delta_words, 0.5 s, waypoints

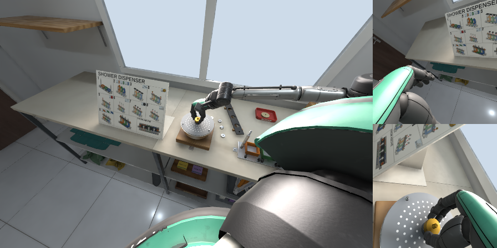R 64 434 448, 0 100 -1, -58 0 81, 21, tips 16 29 124, 24 63 125, 7 66 126, -11 43 56, -22 42 51. L -361 164 127, 0 100 0, 53 0 -85, 96, tips 15 12 123, 21 -106 124, 4 -106 125, -13 -107 122, -28 -104 102. Base. Head -32 45. Camera 555, 1 72 69, 100 -2 0

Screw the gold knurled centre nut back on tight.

R away 2 cw 60 close 14t501521493i498489497m499488495r500500500l500500500 L right 1 tipaway 0 B499500500
